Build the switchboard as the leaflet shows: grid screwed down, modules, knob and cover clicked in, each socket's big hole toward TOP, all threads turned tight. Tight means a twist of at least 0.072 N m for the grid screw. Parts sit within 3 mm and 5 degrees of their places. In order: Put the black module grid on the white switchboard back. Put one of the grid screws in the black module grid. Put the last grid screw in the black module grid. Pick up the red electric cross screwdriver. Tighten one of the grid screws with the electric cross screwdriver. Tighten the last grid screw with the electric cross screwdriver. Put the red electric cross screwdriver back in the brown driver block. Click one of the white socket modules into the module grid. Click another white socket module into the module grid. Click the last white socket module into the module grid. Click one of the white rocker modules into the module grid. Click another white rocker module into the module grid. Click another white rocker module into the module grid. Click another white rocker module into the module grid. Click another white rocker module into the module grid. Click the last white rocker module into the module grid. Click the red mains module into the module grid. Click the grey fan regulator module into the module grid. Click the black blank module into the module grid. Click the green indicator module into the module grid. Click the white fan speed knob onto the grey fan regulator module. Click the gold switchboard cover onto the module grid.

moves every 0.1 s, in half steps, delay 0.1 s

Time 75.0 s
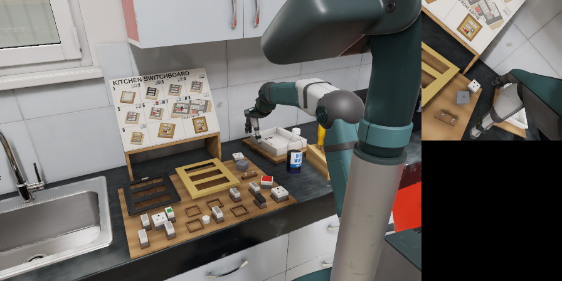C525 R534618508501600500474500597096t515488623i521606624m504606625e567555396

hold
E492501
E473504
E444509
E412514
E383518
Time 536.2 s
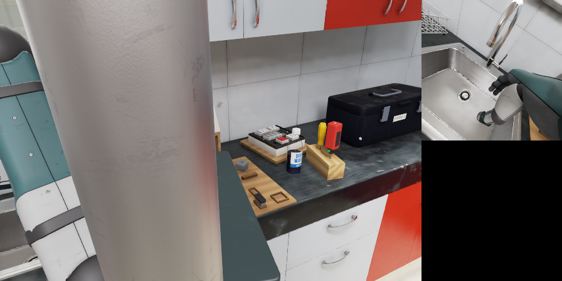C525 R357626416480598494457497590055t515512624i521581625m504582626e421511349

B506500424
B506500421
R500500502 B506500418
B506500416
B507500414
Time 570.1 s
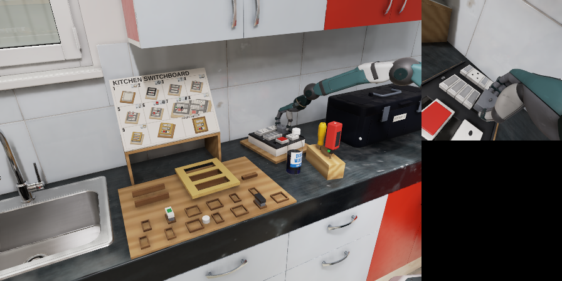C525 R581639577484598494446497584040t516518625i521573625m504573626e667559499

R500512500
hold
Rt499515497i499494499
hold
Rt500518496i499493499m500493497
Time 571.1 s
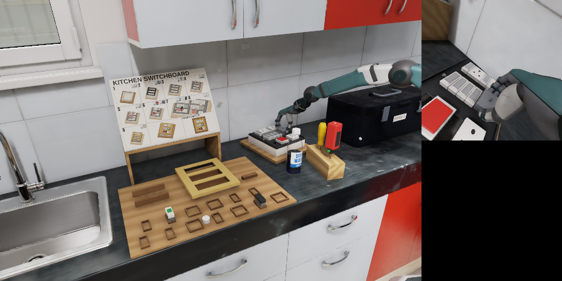C525 R581641577483598494446496584040t516518624i521573625m504573625e667560499

R500516500
hold
hold
hold
Rt500510499i500495500m500496499
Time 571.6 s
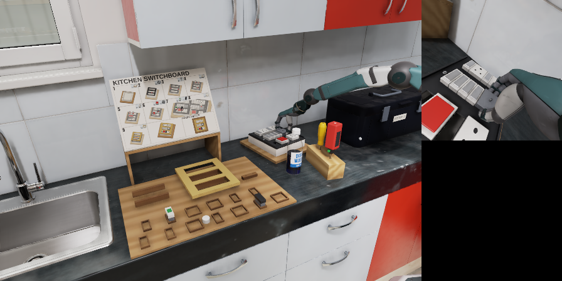C525 R581644577483598494446496584040t516518624i521573625m504573625e667562500

Rt499500500i500499500m500499500
Rt500498500i500502500m500502500
Rt500496500i500504500m500505500
Rt500495500i500508500m500509500
Rt499495500i500506500m500510500
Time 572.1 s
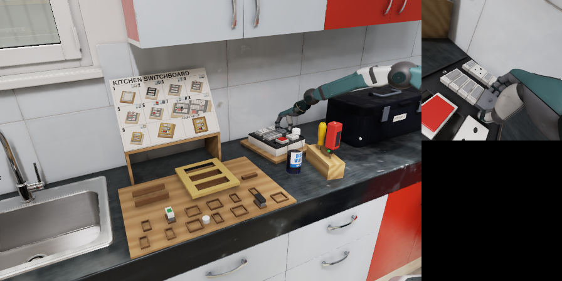C525 R582644577483598494446496584045t516515624i521576625m504574625e667562500

Rm500510500
Rt499500500m500509500
Rm500510501
R497498503m499510501
R497488503m499510501
R496476501m499510501
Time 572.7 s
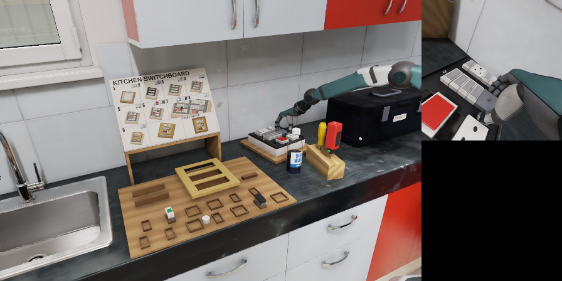C525 R582644577483598494446496584053t515512624i521581625m504579624e667561500

R501470496497498497500
R506472486491498492500m500502501
R510482478488498487500m500495500
R512490476485498486500m500493500
R511498480488500489500
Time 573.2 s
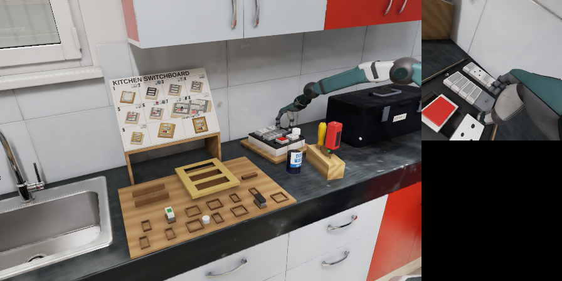C525 R583638574489599489446503584057t515512624i521581625m504587626e667558499

R505506490
R501514498
R500522500
R500526500
R499530498
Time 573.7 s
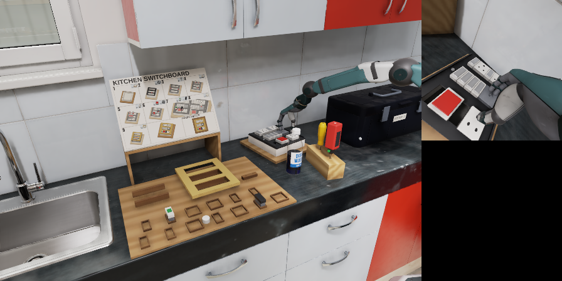C525 R585640572493598484446510584054t515512624i521581625m504581625e667559499

R499532496m500501501
Rm500503502
R502528493m500504503
Ri500502501
Rm500505504
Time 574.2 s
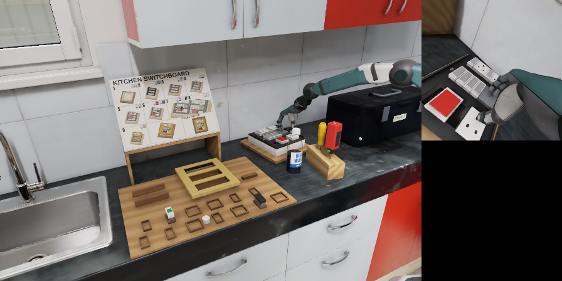C525 R584641572492599486445507583052t515512625i522580625m505578623e667560499

R500516494i499502500m499506504
R500494494i499503500
R500474494i499501500m499507504
R498456494
R499458496i500499500m500500499
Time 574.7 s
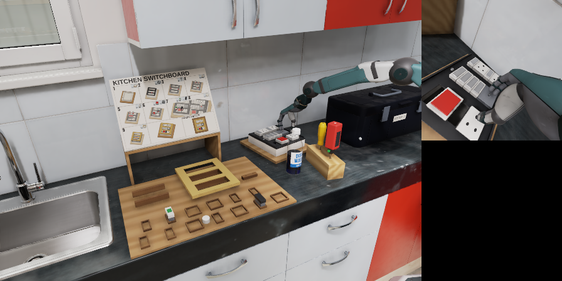C525 R585639572493599484446510583056t515512625i521582626m504584627e667558499

R499478498m500497498
Rm500496498
hold
hold
hold
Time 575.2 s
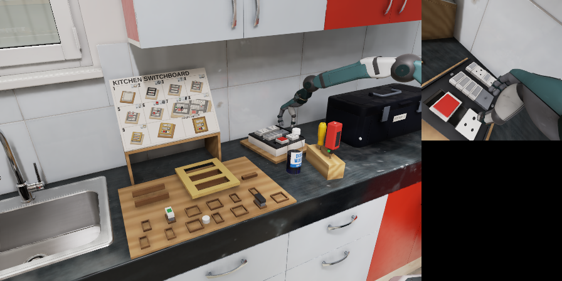C525 R585633572493598484446510584055t515512624i521582626m504582626e668555498

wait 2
Rt500499500i500501500
Rt500494501i499507501m500489495
Rt500486501i497516501m501470479
Rt500480499i495519499m502465460
Rt501482498i496516497m502475457
Rm501490474
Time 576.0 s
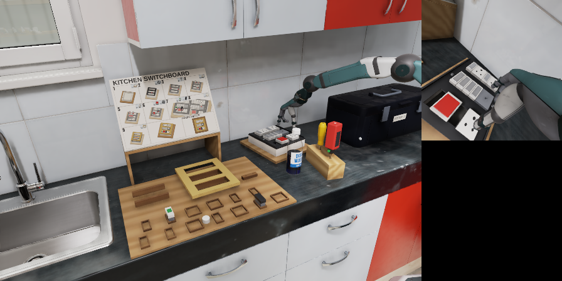C525 R585633572493598484446510584063t515496625i517600626m505548595e667555498

hold
Rm500500495
hold
hold
hold
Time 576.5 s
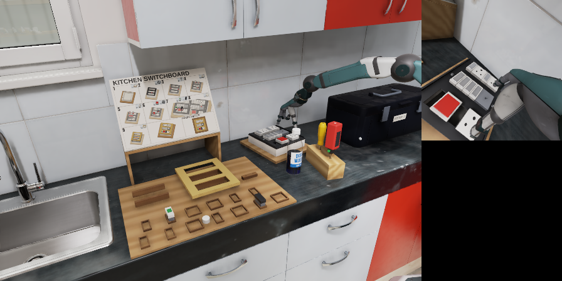C525 R585633572493598484446510584071t515488623i516604624m506543575e667555498

R519498486t500504501i500497501
R541496469t499516501i499487501
R565492451
R580492441t500512500i500489500
R589492434500502500500t500511500i500490500
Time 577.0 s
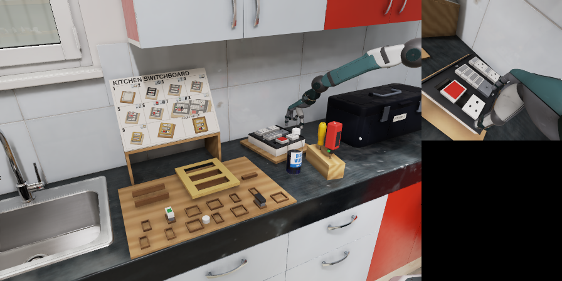C525 R594632564493599484446509584050t515503624i515592626m506543575e671542495

R593492433t500506500i500495500
R595490432499502498500t501520499i501482499m500500497
R593490433t500503500i500496500m500500499
R591492433499502498500t501509499i501491499
R591492433499502498500t500494500i500505500m500500502
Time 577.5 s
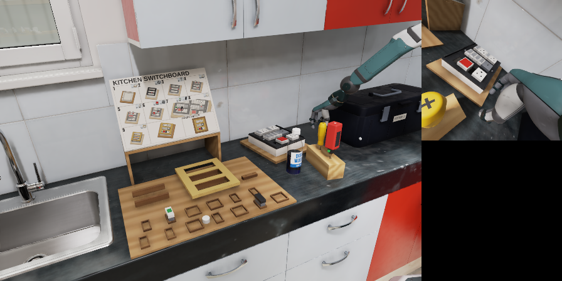C525 R618630547493599486448508585028t515517624i516577625m506543573e684518485

R593492435499504498500m500500501
R594492437499504498500i499505500
R597494442499504498500
R600494449501506498500
R606494464501510498500
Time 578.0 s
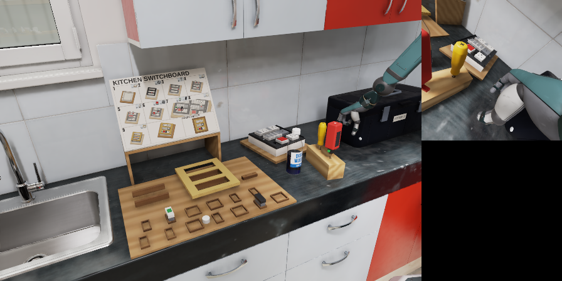C525 R643628530492599487451507587035t515512624i515581625m506543574e698505474

R610494478503512497500
R611494496503516497500
R613496514505518496500
R612498533507520494500
R610500547507520494500
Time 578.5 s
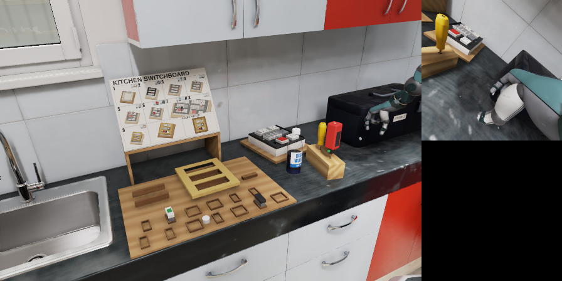C525 R671626528493599493463504593035t515512624i515581625m506543574e711498466

R610500553507520494500
R610500553506520492500
R610500547506520492500
R606500539508518491500
R590500528507516494500
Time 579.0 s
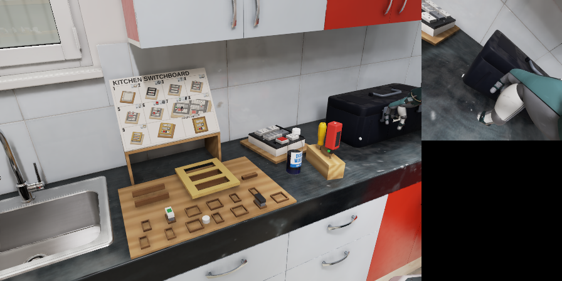C525 R698626539497600499481500598035t515512624i515581625m506543574e719498468

R568500517505512494500
R540500509
hold
hold
hold
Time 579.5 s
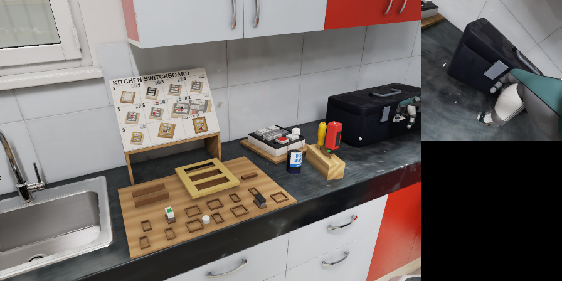C525 R709626542500600502487498599035t515512624i515581625m506543574e722498469

hold
hold
R501500502
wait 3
B500500502
B499500509
B498500521
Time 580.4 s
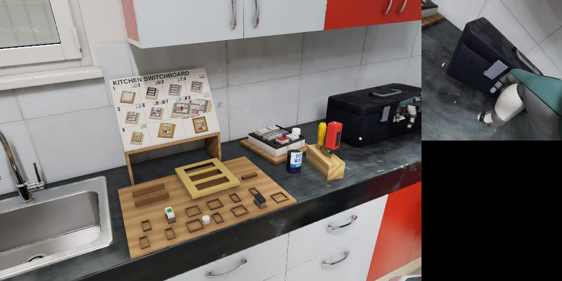C525 R709626542500600502487498599035t515512624i515581625m506543574e722498469

B498500533
R499500498 B497500543
B496500552
B495500560
R500500500 B495500568
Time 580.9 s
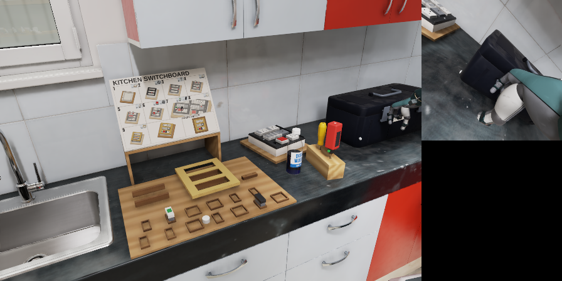C525 R697626537500600502475498597035t515512624i515581625m506543574e719498466

R498500500 B495500574
B494500578
B494499581
B494499582
B494499581
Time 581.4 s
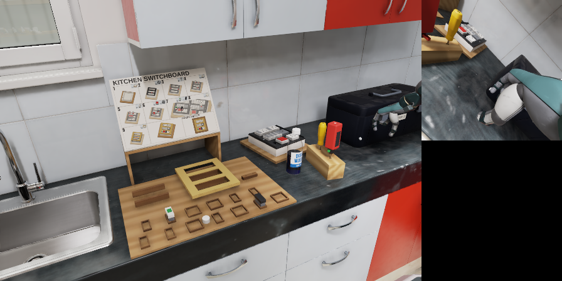C525 R673626521499600502450498586035t515512624i515581625m506543574e714498459

B494499579
B494499576
B495499571
B495500565
B496500557
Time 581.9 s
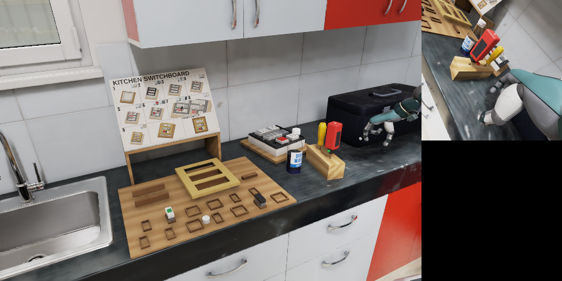C525 R655626498499600501427498569035t515512624i515581625m506543574e711498450

B497500548
B497500538
R500500500 B498500528
B499500517
R502500501
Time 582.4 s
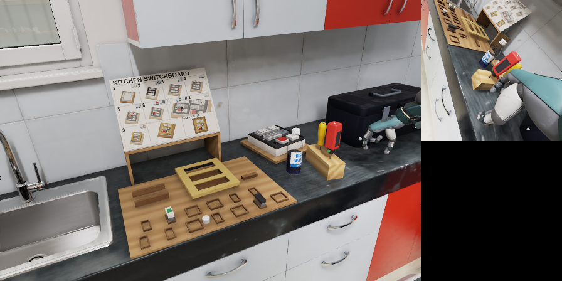C525 R647626482498600501417498556035t515512624i515581625m506543574e710498444

hold
hold
hold
hold
hold
B504500500
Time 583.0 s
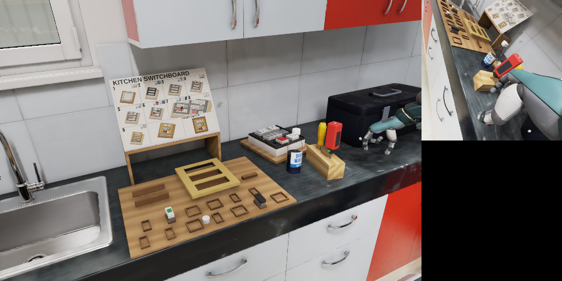C525 R647626481498600501417498555035t515512624i515581625m506543574e710498444

B511500501
B518500501
B524500502
B531500502
B537500503
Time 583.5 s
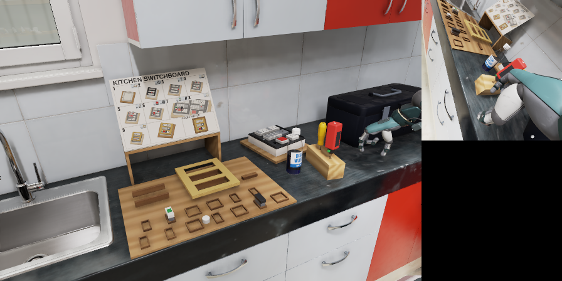C525 R640626479498600501416498555035t515512624i515581625m506543574e704498441

B543500503
B548500503
B553500502
B558500503
B562500503
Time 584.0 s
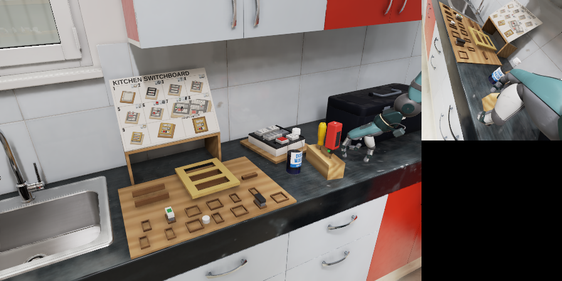C525 R619626469498600501416498554035t515512624i515581625m506543574e683498431

B566500503
B569500503
B572500504
B574501504
B575501504
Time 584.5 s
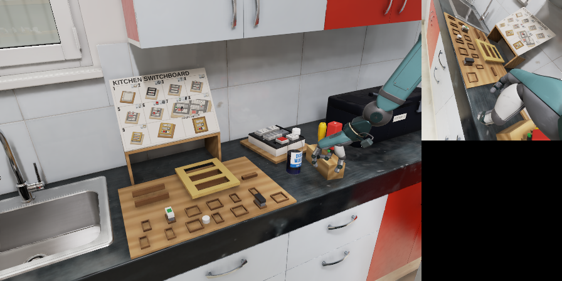C525 R586626453498600501415498553035t515512624i515581625m506543574e651498417

B575500502
B575500501
B575500503
B574500504
B572500503
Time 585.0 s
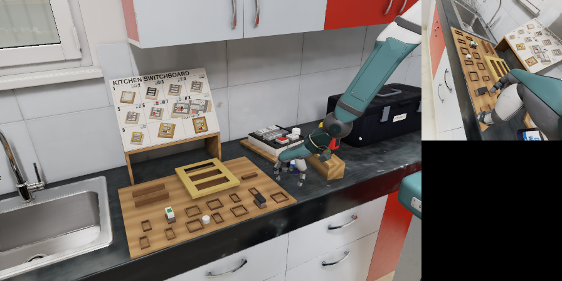C525 R550626435498600501415498552035t515512624i515581625m506543574e614498400

B569500503
B566500503
B562500503
B559500503
B554500503
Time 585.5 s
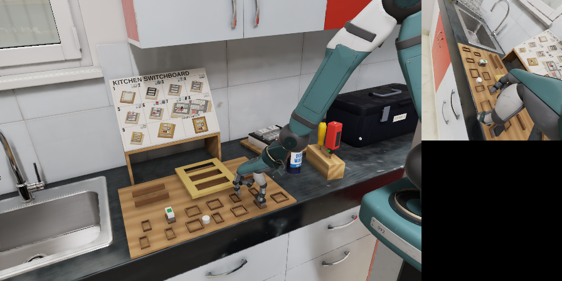C525 R517626419498600501414498552035t515512624i515581625m506543574e582498384

B549500503
B543500502
B537500502
B531500501
B525500501
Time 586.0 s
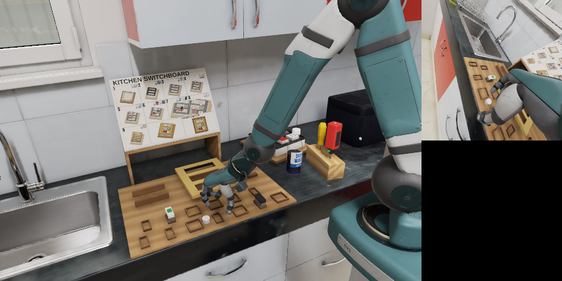C525 R494626407499600501414498551035t515512624i515581625m506543574e559498373

B518500501
B511500500
hold
hold
hold
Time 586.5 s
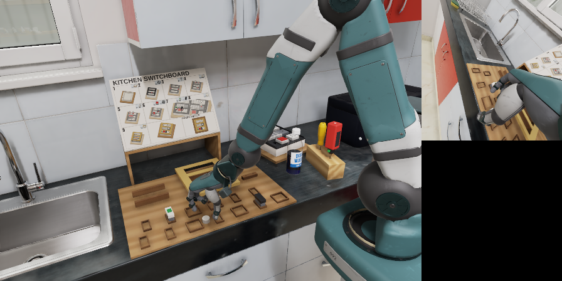C525 R486626403499600501414498550035t515512624i515581625m506543574e552498369

R515500521500508500500 B500500500
R530500544500516500500
R549500569500522500500
R562500584500528500500
R572500591500532500500
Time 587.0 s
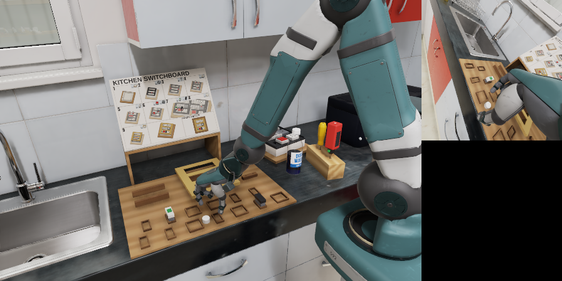C525 R492626411498600501419498559035t515512624i515581625m506543574e554498371

R579500592501532498500
R586500589501532498500
R591500586501532498500
R597500580501534498500
R602500574501534498500
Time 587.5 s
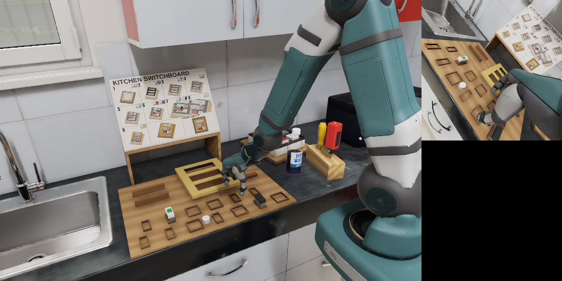C525 R511626433499600501439498579035t515512624i515581625m506543574e559498377

R604498568501532498500
R600498560501530498500
R584500548501524498500
R563500536501518498500
R536500521
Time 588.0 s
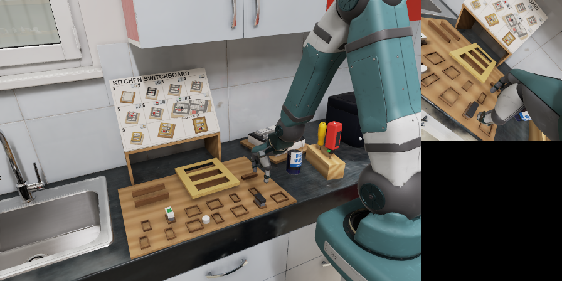C525 R534626449499600501463499593035t515512624i515581625m506543574e566498382

hold
hold
hold
hold
hold
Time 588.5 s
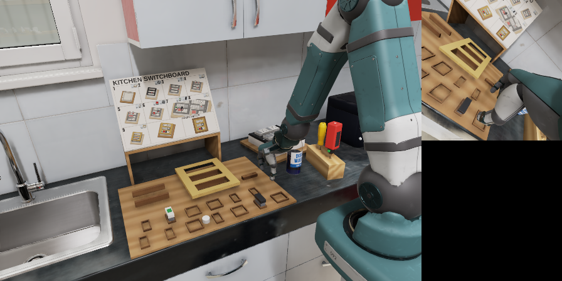C525 R538626452500600501466499594035t515512624i515581625m506543574e567498383

hold
R496520499
R489546502500498500500
R480570503500494500500
R478580504501494498500
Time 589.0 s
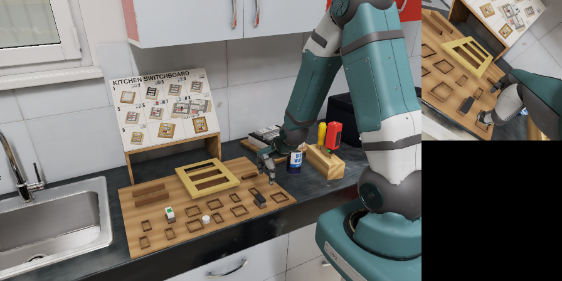C525 R537632452500600501465499594035t515512624i515581625m506543574e565500387

R482570502501494498500
R486552499
R492528497502498501500
hold
hold
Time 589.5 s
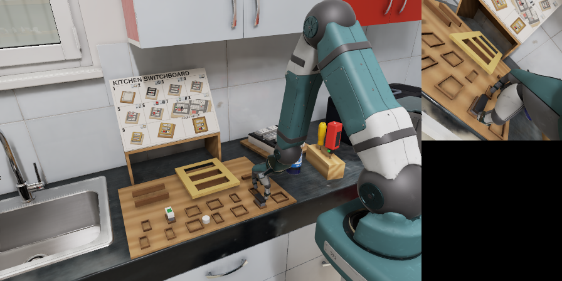C525 R533646452500600502462498592035t515512624i515581625m506543574e558510402

R500498500
hold
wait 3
R497514500498498499500
R497528500
R497536500
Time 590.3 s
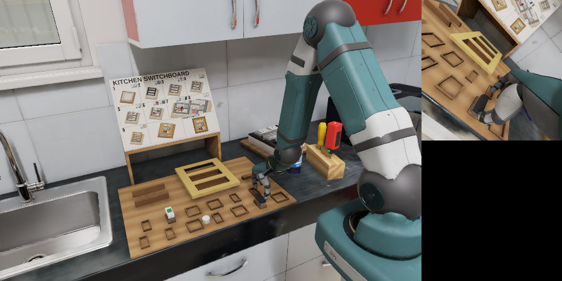C525 R533647452500600502461498592035t515512624i515581625m506543574e557510402

R500530500
R501518498
hold
hold
R500500500
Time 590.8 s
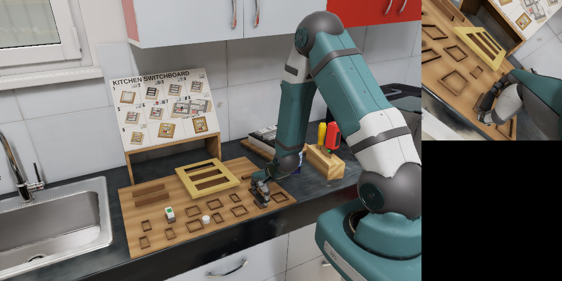C525 R533653452500600502461499592035t515512624i515581625m506543574e555515408

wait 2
Rt500506500i500495500
hold
Ri500495500
Rt499504500i500495500
Rt499499500i500495500
Rt500499500i500498500
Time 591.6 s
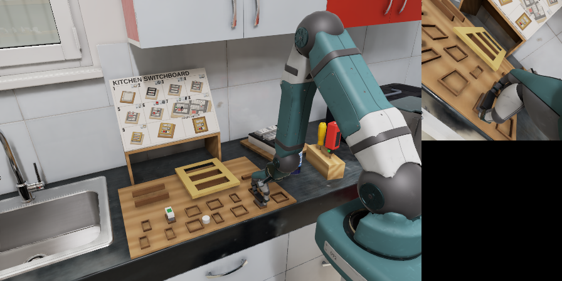C525 R533653452500600502461499592027t515517624i515575625m506543574e555515408

Rt500504500i500497500m500500499
Rt501508499i501496499m500500497
hold
Rt501508499i501494499m500500497
R499496502t500507499m500500497
R499488502m500500497
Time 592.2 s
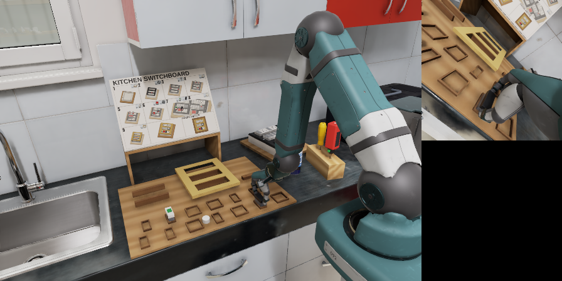C525 R533653452500600502461499592026t515518624i515574625m506543571e555515408

R500474500m500500497
R500458500m500500497
R500442500
R498428503m500501498
R486426519500498500500
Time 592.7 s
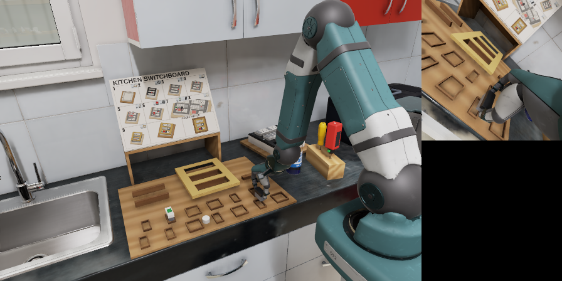C525 R533645452500600502461499592026t515518624i516574625m506543566e558509400

R468436544500496500500
R455446566
R445456579500496500500
R443460582500496500500
R442462584500496500500
